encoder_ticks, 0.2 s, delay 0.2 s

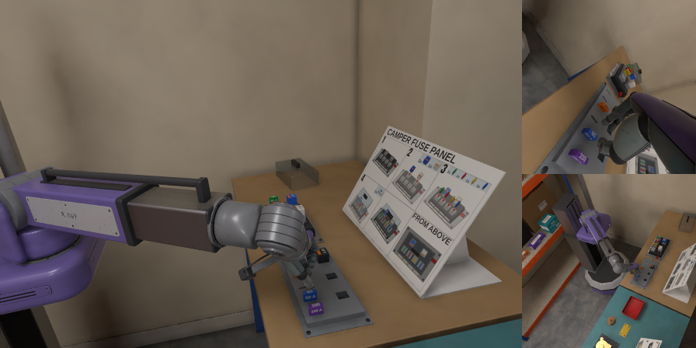R joints 38 91 150 43 -95 -128, 620 -282 75, 39 -3 -92, 8 100 0, 19, tips 14 31 122, 23 64 123, 6 64 122, -9 31 78, -18 32 70. Torso joints 600. Base. Camera 440 -820 530, 18 92 -36, 97 -23 -9
2481,3088,150,2533,966,586,19,14,31,122,23,64,123,6,64,122,-9,31,78,-18,32,70,600,0,0,2048

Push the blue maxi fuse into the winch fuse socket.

2479,3056,153,2531,991,565,16,15,33,122,23,61,122,6,64,123,-8,31,77,-18,33,71,600,0,0,2048
